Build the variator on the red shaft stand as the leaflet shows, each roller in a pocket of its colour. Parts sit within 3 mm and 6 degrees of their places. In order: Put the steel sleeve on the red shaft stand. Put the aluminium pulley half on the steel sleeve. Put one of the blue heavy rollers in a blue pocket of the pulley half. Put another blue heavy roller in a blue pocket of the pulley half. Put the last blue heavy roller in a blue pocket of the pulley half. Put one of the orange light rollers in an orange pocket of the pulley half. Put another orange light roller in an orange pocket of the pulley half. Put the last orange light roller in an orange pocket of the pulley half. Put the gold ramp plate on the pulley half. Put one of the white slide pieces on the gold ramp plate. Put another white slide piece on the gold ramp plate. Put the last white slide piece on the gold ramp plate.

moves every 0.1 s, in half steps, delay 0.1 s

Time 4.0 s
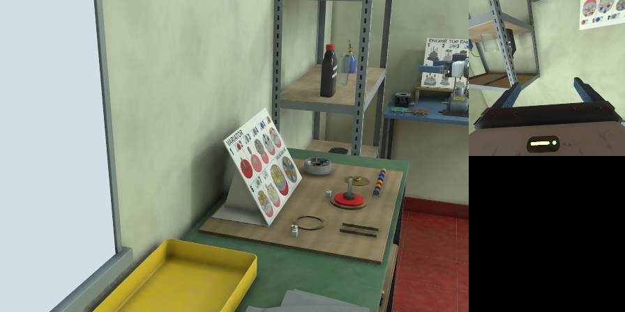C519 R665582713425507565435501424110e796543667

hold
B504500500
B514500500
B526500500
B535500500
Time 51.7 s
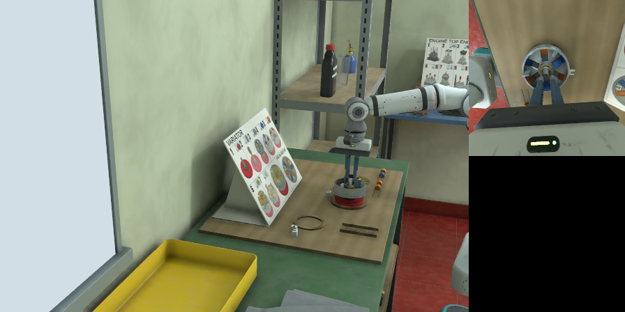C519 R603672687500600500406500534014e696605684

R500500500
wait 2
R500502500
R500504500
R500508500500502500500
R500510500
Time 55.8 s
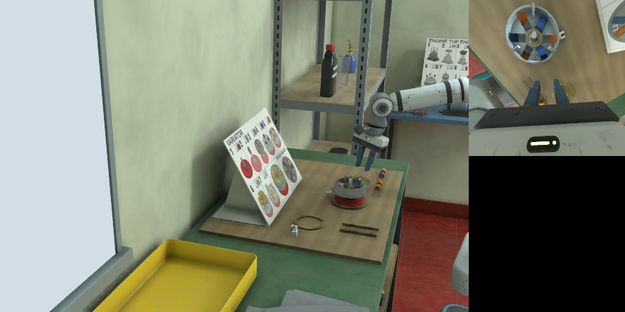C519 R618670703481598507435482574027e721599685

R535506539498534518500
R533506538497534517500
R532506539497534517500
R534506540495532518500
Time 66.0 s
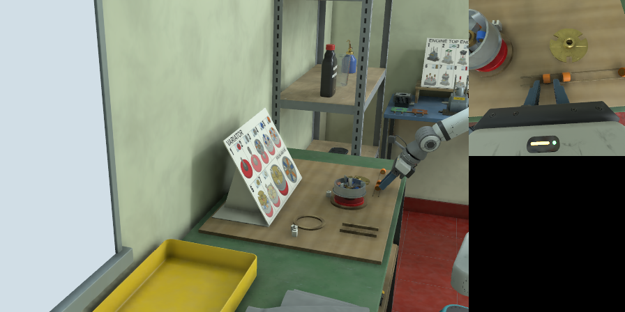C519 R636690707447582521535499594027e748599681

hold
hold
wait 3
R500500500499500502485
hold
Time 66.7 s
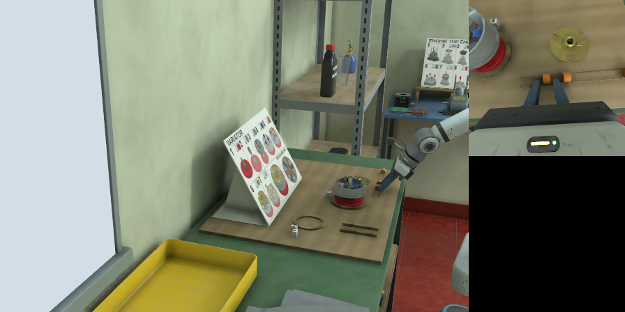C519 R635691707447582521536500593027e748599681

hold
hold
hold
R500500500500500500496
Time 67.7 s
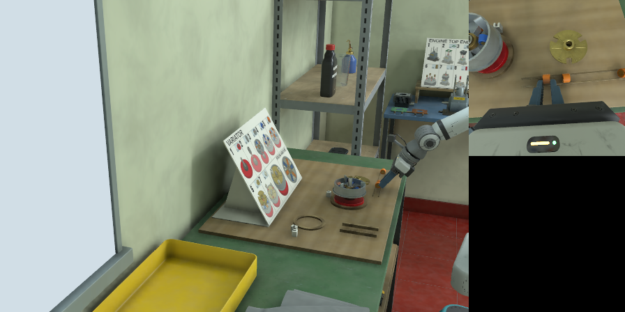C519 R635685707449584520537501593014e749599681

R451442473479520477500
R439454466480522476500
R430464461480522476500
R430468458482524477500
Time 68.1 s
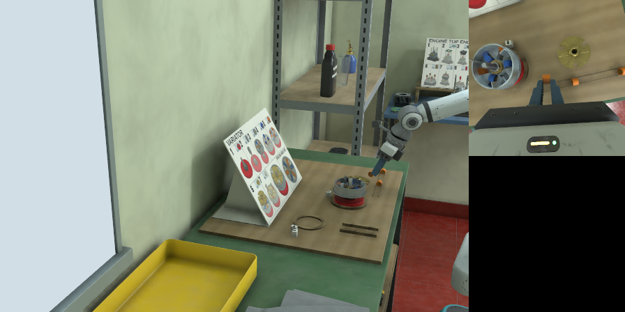C519 R625674702464592515551506586014e737598683

R430472458483524475500
R429474460486524474500
R429480460486524474500
R432490462487522475500
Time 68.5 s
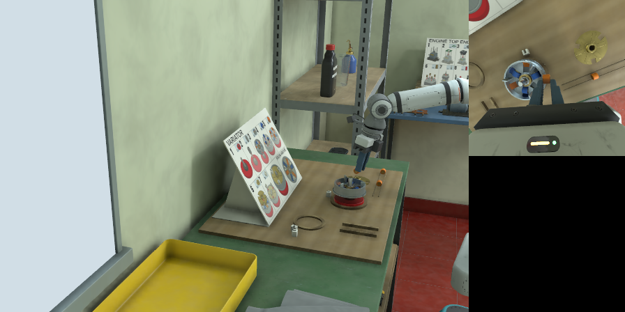C519 R608667692488599507569504573014e705602684

R450514471490518482500
R472534485494512487500
R490528496497506493500
R496514500
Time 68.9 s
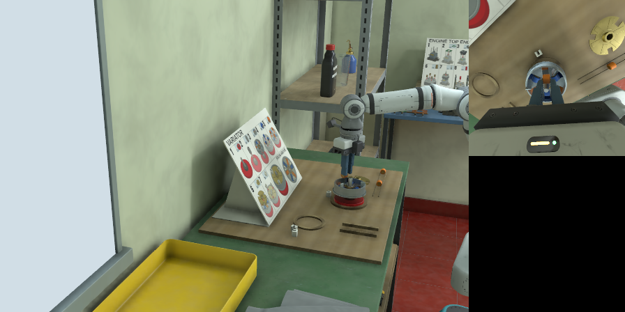C519 R599671686501600501577498564014e691608684

R500504500
hold
hold
hold
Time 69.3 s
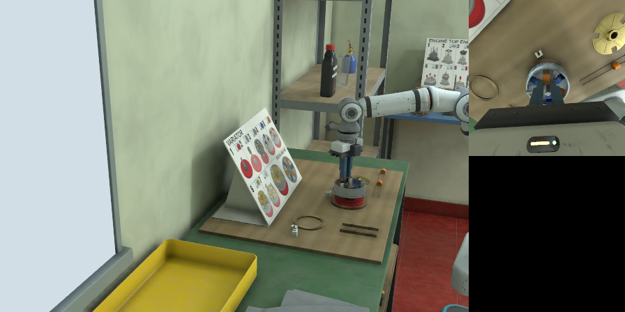C519 R598672686501600501577498564014e691608684

hold
R503502499
R501504498499500502500
R501506498
R500508500
R500510500
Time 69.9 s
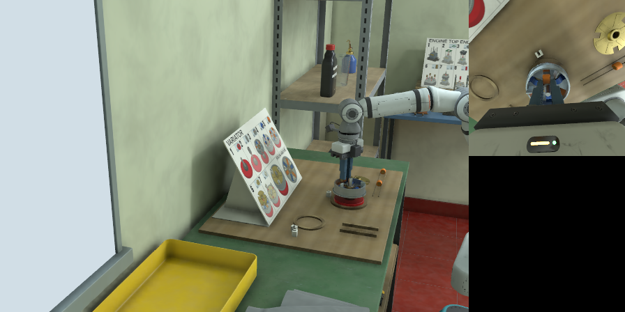C519 R598673686501600500577499564014e691607684

R500512500
R500512500
R500510500
R500510500
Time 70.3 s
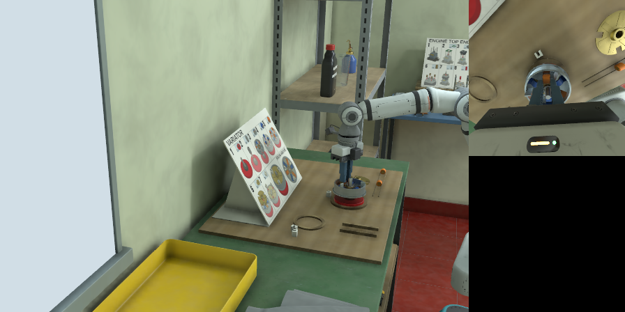C519 R598676686501600500577499564014e691608684

R500508500
R500506500
hold
hold
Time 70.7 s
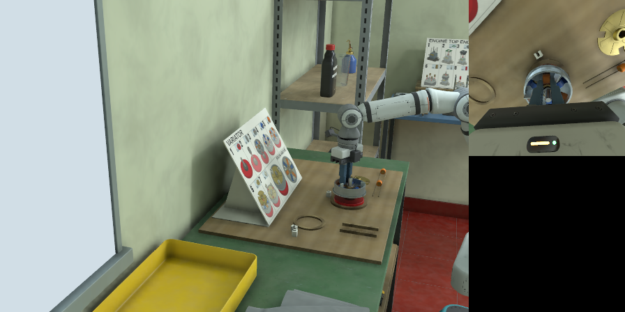C519 R598677686501600500577499564014e691608684

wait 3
R500500500500500500510
R500500500500500500504
hold
hold
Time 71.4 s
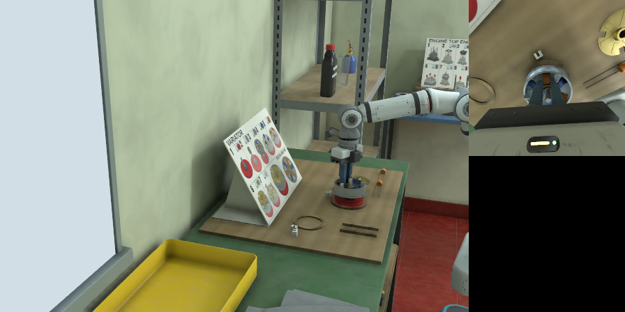C519 R598678686501600500577499564018e691608684

hold
hold
hold
R500484500
R502466501
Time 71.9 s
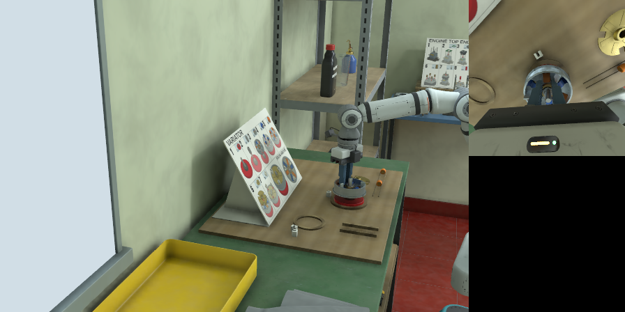C519 R598676686501600500577499564018e691608684

R505448503501498503500
R509438508503494507500
R533454526506486513500
R559478545509480523509
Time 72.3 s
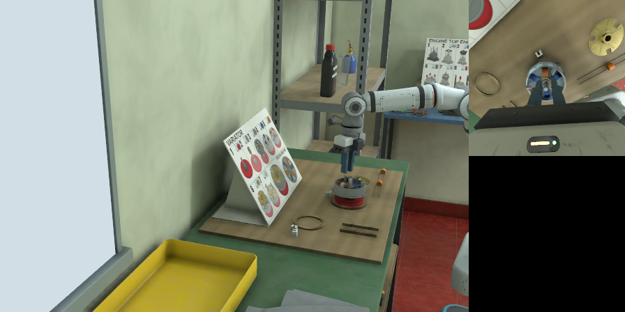C519 R601666689495600502573502568018e698605684

R575500554513476527500
R575516554514476526500
R572526555516476524500
R572524555517476525500
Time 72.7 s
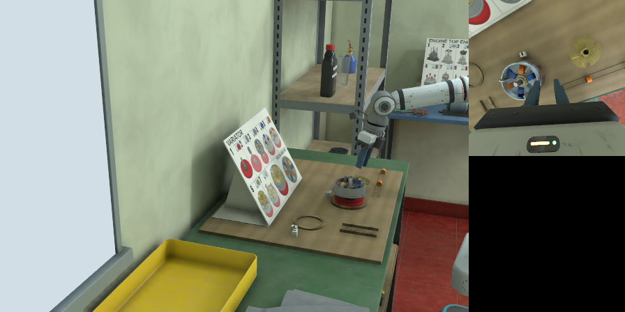C519 R615667699477597509561507579027e718599685

R573524553520478524500
R572526555521478523500
R566534553521478523500
R556542550520480520500
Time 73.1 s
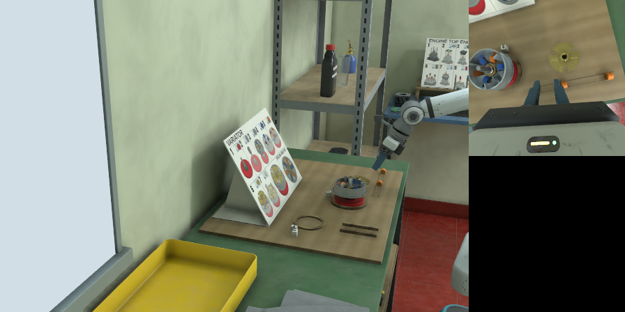C519 R633674712455588517542504591027e747598680

R531550536515486514500
R508554521509492508500
R495548511505498503500
R491536506502500501500
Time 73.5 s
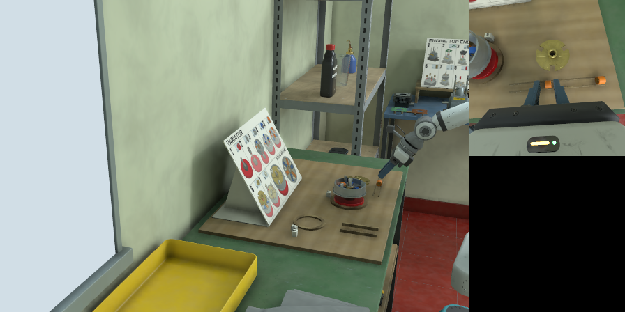C519 R637685718447582520535500594027e749599678

R493520503
R497508501
hold
R500500500
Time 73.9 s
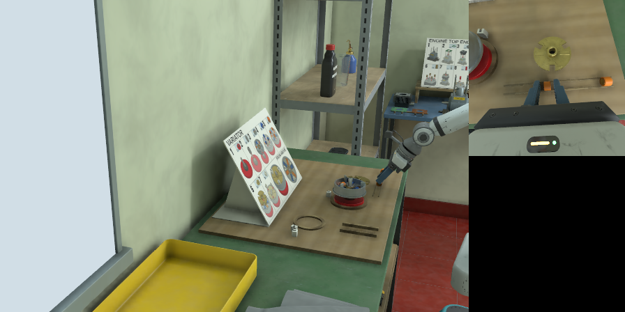C519 R636688718447582520535500594027e746598679

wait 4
R499500502500500500484
hold
hold
hold
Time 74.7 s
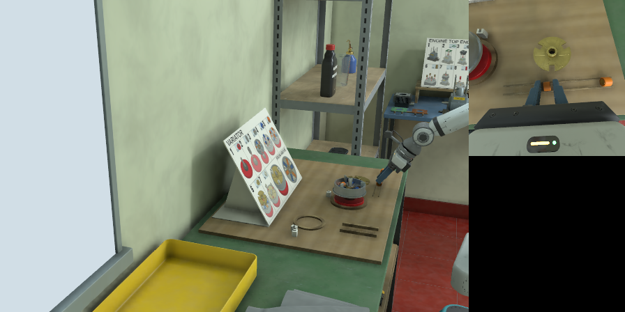C519 R636688719447582520535500594015e746598679

hold
hold
R500484500501500498496
R498464496500496496500
R487448483502490485500
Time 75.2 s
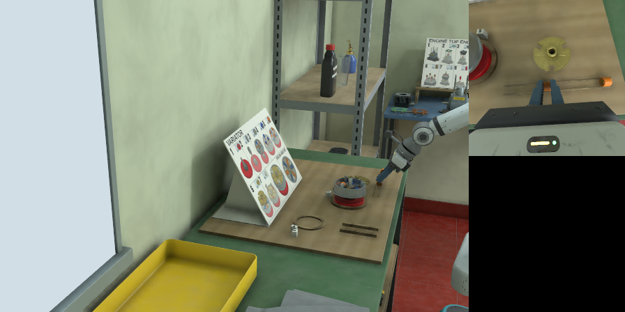C519 R636686718448583520535499594014e747599679

R473444468502484475500
R459456453500478469500
R454470442499476468500
R450480437499476468500
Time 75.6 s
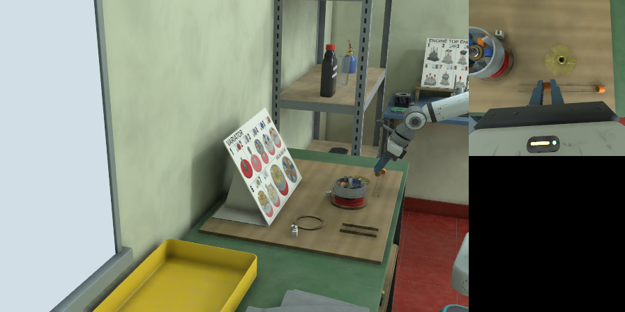C519 R629675711462591515521493597014e738598683

R448484436498476470500
R448484436497476472500
R448484436494476472500
R450486437492476471500
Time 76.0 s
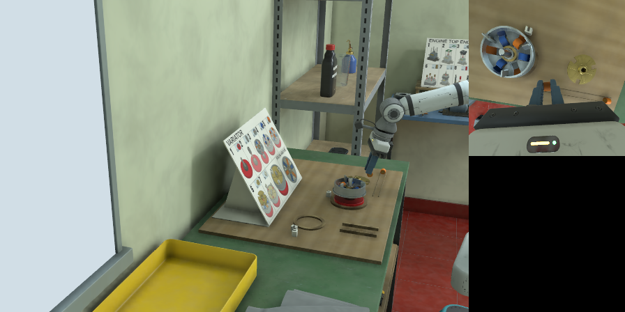C519 R618671697482598508502492600014e718599684

R451490438493476474500
R459500448494480480500
R470512462495488485500
R484514480497494493500
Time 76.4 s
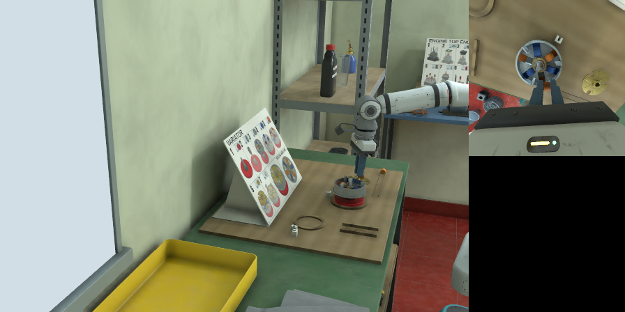C519 R608670685499600502485498599014e701604683

R494508494
R502502501
hold
hold
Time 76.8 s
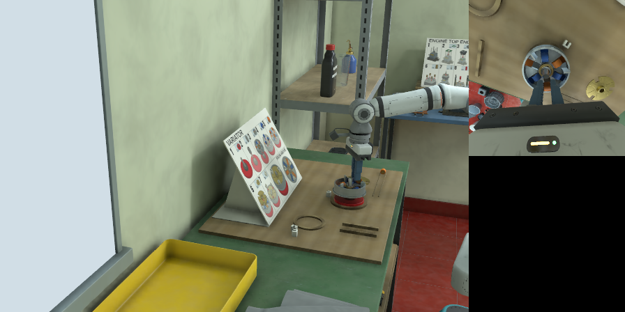C519 R607672683500600501483499599014e700604683

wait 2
R500502500
R500506500
R500510500
R501510498
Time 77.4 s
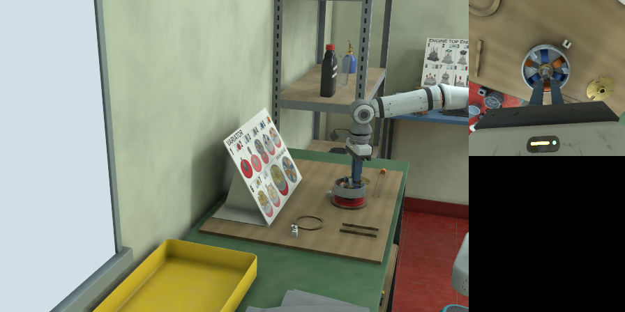C519 R607673683500600501483499599014e700604683

R501510498
R500510500
R499512502
R500512500
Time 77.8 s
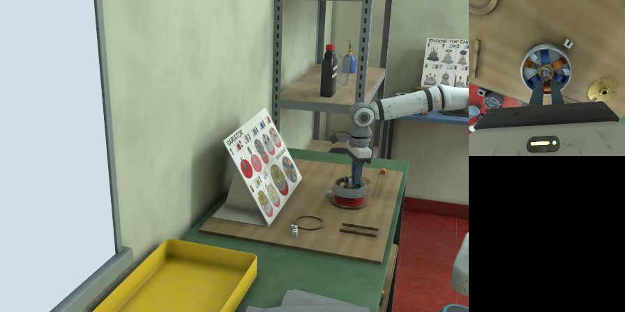C519 R607676683500600501483499599014e699604683

R500508500
R500504500
hold
hold
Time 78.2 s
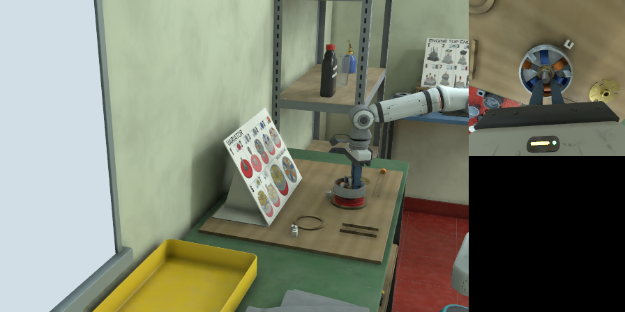C519 R607677683500600501483499599014e699604683

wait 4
R500500500500500500510
R500500500500500500504
hold
hold
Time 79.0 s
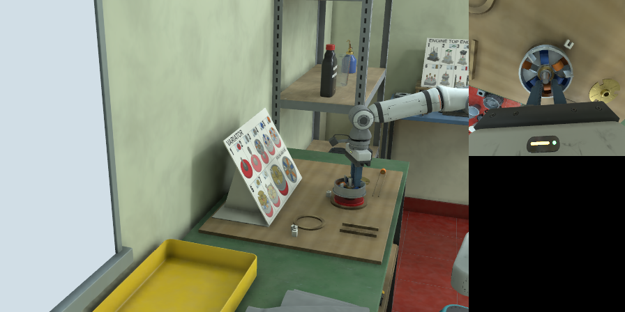C519 R607677683500600501483499599018e699604683

hold
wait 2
R500484500
R502468501
R508456510501502503500
